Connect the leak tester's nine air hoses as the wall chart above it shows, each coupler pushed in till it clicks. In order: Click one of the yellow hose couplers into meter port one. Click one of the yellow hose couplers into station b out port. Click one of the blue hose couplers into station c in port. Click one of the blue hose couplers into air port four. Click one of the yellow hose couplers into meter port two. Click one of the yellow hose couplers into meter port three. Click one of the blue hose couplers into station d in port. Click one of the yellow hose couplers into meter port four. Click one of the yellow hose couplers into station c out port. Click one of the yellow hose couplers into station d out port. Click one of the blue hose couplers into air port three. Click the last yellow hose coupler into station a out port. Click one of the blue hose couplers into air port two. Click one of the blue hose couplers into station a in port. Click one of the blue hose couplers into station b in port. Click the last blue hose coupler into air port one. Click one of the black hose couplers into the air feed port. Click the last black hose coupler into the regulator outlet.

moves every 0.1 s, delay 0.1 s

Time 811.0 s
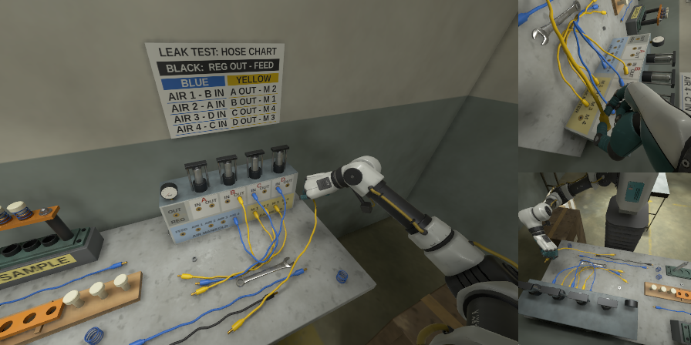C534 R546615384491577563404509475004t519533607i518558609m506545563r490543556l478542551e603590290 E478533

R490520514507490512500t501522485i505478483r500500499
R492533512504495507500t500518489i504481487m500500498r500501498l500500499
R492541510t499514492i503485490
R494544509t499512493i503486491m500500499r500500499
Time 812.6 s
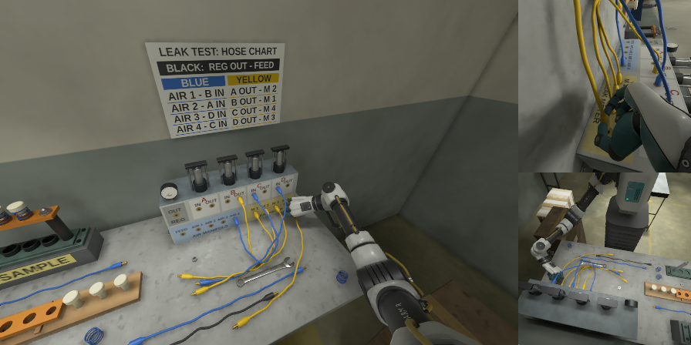C534 R533653401467567567408494460005t518533607i519559609m506546562r490544555l478542550e571612302 E478533

R499498499500499500500t500512493m500499501
hold
hold
Rm500500501r500500501l501500501
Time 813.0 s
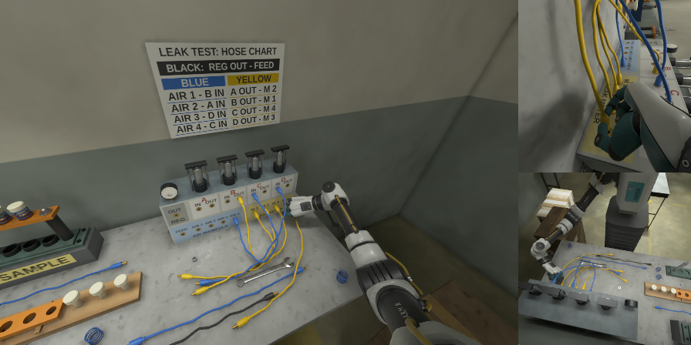C534 R533653401467567567409494460005t518532607i518559609m506545562r489544555l478542550e570612302 E478533

hold
R500498498
R501497497
hold
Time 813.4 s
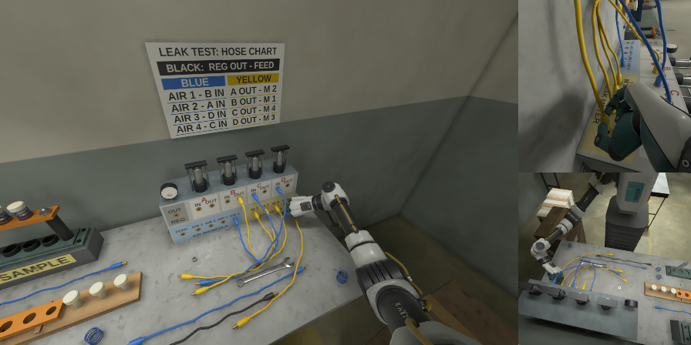C534 R533653401466567567409494460005t518533607i518559609m506545563r490544556l478542551e570612302 E478533

hold
hold
R500497498
Re503503500
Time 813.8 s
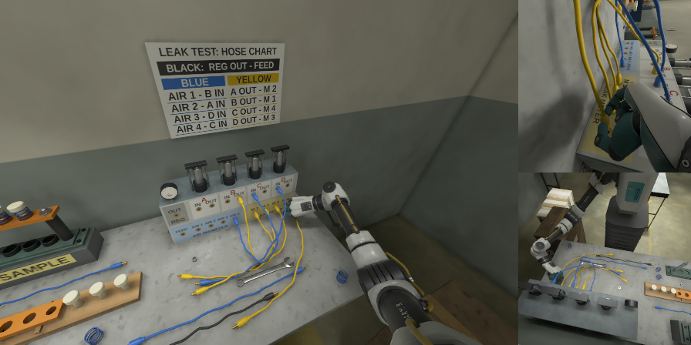C534 R534653401466567567409494460005t518533607i518559609m506545563r490544556l478542551e571612302 E478533

Re505508500
R499498499e507513500
R499497499e508514500
Re508514500
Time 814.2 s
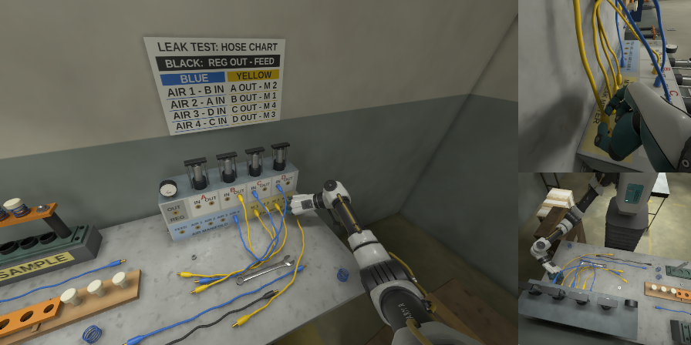C534 R534650400467567567409494460005t518533607i518559609m506545563r490544556l478542551e573611301 E478533

Re508512500
R500498499e506509501
Re503505501
R499497499
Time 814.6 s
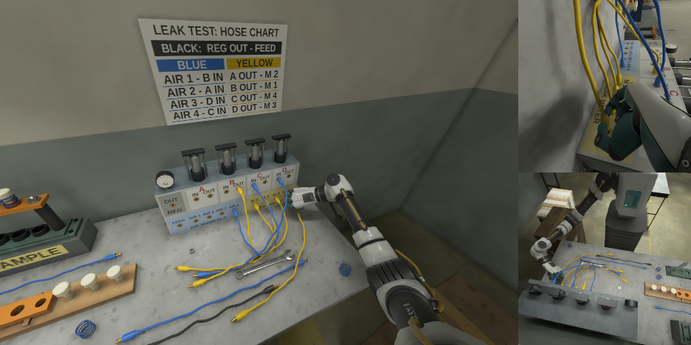C535 R535643398467567567409494460005t518533607i518559609m506545563r490544556l478542551e576610299 E478533

hold
hold
hold
hold
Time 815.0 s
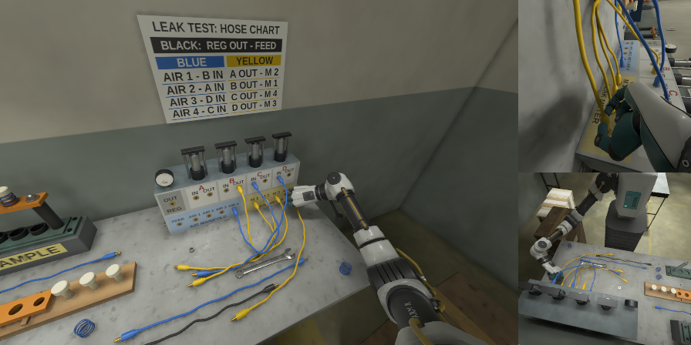C535 R535642398467567567409494460005t518533607i518559609m506545563r490544556l478542551e577610299 E478533

R499499499500499499500
R498499500499498499500
R498499501499497499500
R498499502499497499500
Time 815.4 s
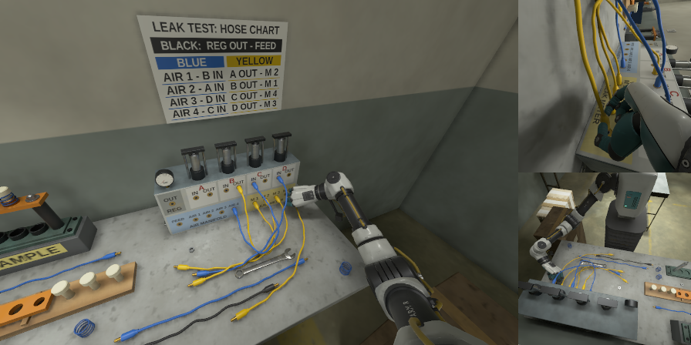C535 R534642399466567566409495458005t518533607i518559609m506545563r490544556l478542551e576609300 E478533

R498499501499498499500
hold
hold
hold
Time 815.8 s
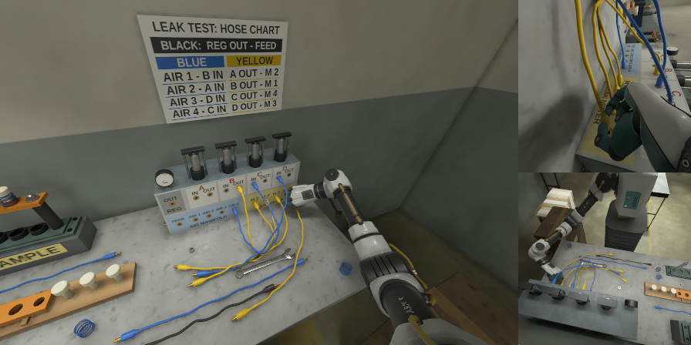C535 R534643399465568564410495456005t518533607i518559609m506545563r490544556l478542551e573609302 E478533

R499497500
R498496503
R497497505
R496497506
R496497505501501500500
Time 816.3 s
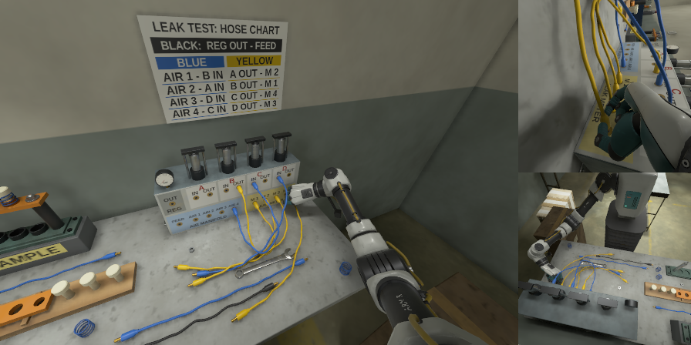C535 R533642401465568564410495456005t518533607i518559609m506545563r490544556l478542551e572608304 E478533

R497497504
R498497502501501500500t499513493i503485490
Rt500516491i504482488
Rt500518489i504480485
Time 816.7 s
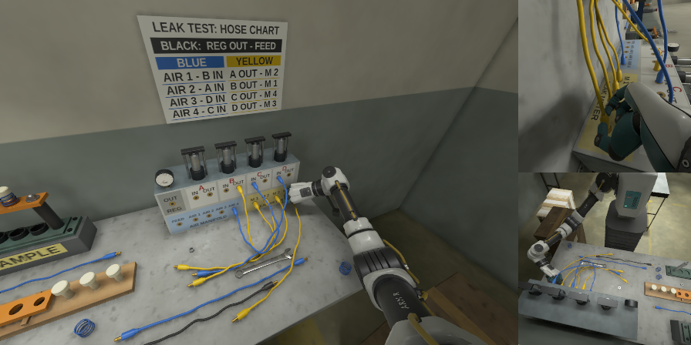C535 R533642403466568565410495457005t518533607i519559609m506545563r490544556l478542551e570608305 E478533

Rt501521487i505478483
Rt502523485i506476481
Rt502525483i506475479
R498496503
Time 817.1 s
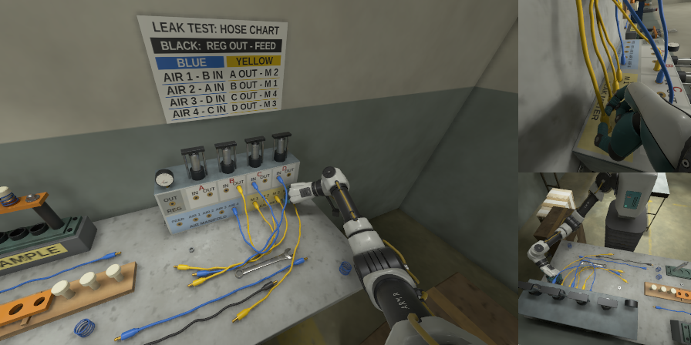C535 R533642403466568565410495457005t518533607i518559609m506545563r490544556l478542551e570608305 E478533

R497496506500498500500
R496495511501497500500
R494495512500495500500
R494494513501496500500
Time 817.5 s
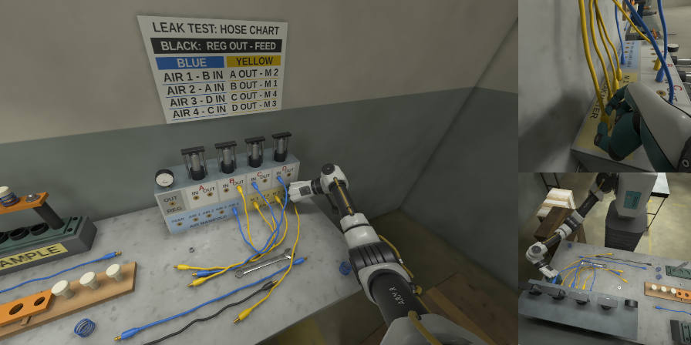C535 R532642405464568563411495454004t519533607i519559608m506545563r490544556l478542551e567606308 E478533

R493495513501497500500t502525482i506475481
R494495512501498500500
R495496509
R497496507
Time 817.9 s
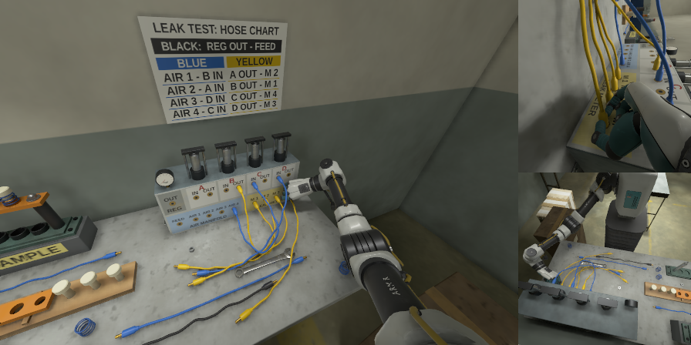C535 R531641407461569561413495450004t523534606i518559608m506545563r490544556l478542551e563601314 E478533

hold
R497497507
hold
hold
R498497503
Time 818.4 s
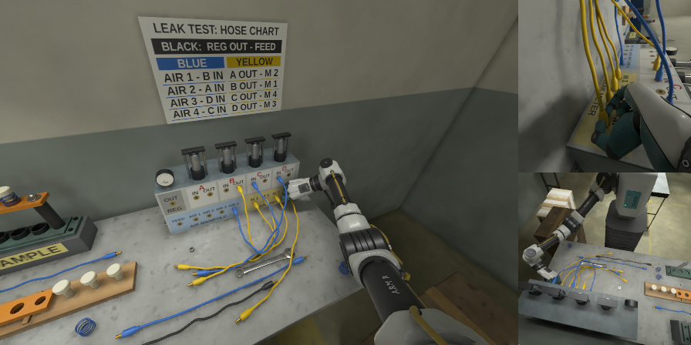C535 R531641407460568561414495450004t523534606i518559608m506545563r490544556l478542551e562601315 E478533

R500498500
R501498496
R502499494
R501499494
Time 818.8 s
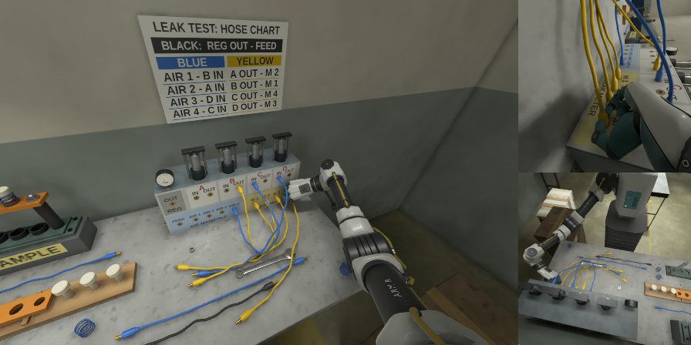C535 R532641406461568562413495450004t523534606i518559608m506545563r490544556l478542551e564602312 E478533

hold
R501498495
R501498495
hold
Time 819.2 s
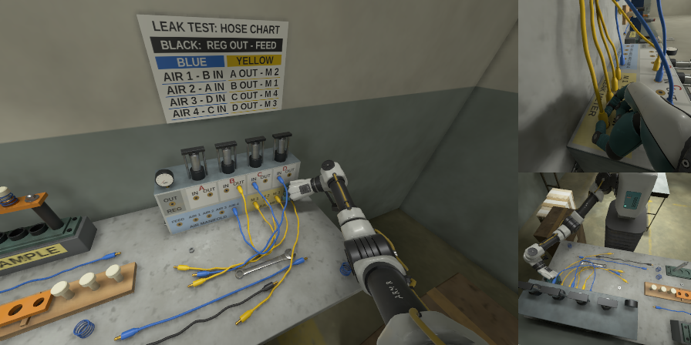C535 R532641405461568562413495451004t522534607i518559609m506545563r490544556l478542551e565603310 E478533

Rt499514492i503486491
Rt501500500i500499500
Rt501498500i500502500
Rt501496500i499504500
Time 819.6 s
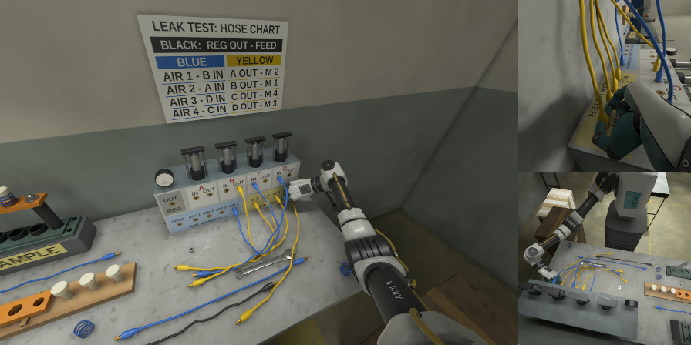C535 R532641405461568562413495450005t522533607i518559609m506545563r490544556l478542551e565603310 E478533

Rt499493501i499508499m500499503r500499502l500499501
Rt497495500i499507498m500499506r500498505l501498505
Rt496498499i500503499m500500506r500499503l500499503
Rt497501499m500500506r500498505l501498505
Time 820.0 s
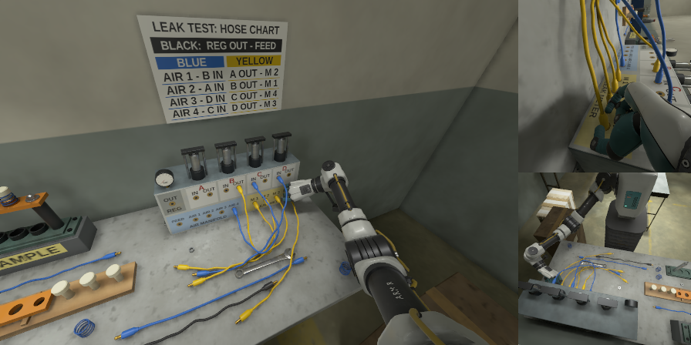C535 R532642405461568562413495450015t520526608i517567608m506544567r490542559l478540554e566603310 E478533

Rt498501499m500499505r500500504l501499504
Rm500499504l501499504
Rr500500502
hold
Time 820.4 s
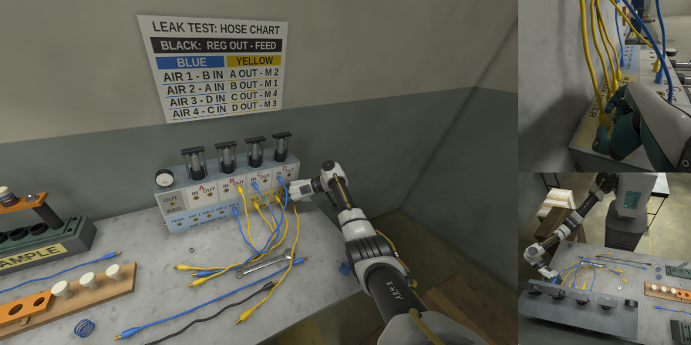C535 R532642405461568562413495450013t518527606i517567608m506543574r490541564l479539559e566603310 E478533

Rm500500501r500499501l500500501
Rr500499501
R500495497
R502490495r500500501
R506482492r500500501
R509475488t499496500i499504500
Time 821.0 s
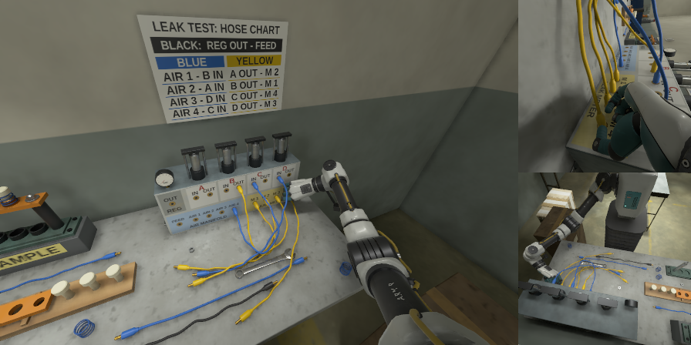C535 R533639404461568562413495450013t518527606i517567608m506543574r490540566l478539560e567604310 E478533

R511469483
R511467480
R508471481
R505478485
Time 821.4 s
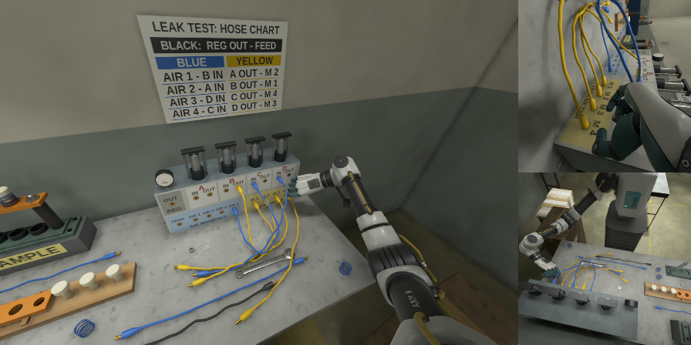C535 R537628398461568562413496451018t517524606i517570608m506543574r490540566l479539560e577603305 E478533

R502488492
hold
hold
hold
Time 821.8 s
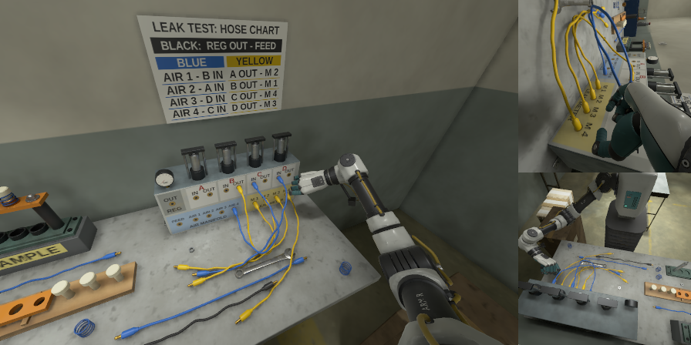C535 R538624395461568562413495450019t517524606i517571608m506543574r490540566l479539560e583602302 E478533

R499498498
R499495498e501496500
R500487498e500489500
R500479499501500500500e499481500
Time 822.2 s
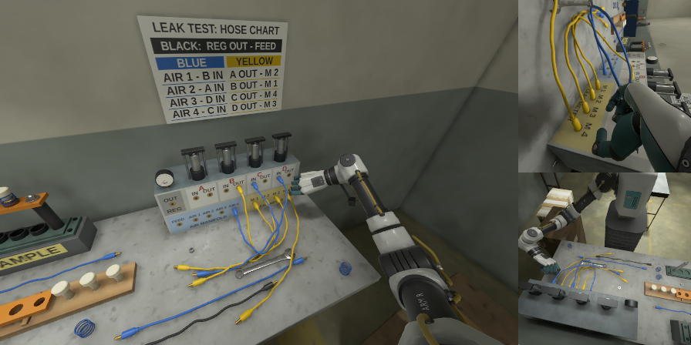C535 R538624395461568562413495450019t517524606i517571608m506543574r490540566l479539560e582602302 E478533

R500475499e498476500
R499477498e496476500
R499483498e496481500
hold
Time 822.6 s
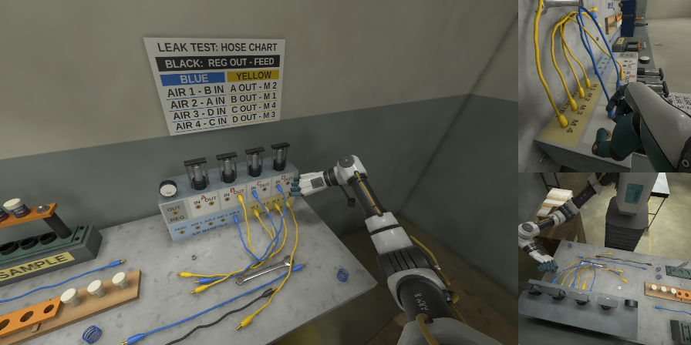C534 R537624398461567562413495450019t517524606i517571608m506543574r490540566l479539560e581603304 E478533

hold
R499500499
hold
R499497499500500500500
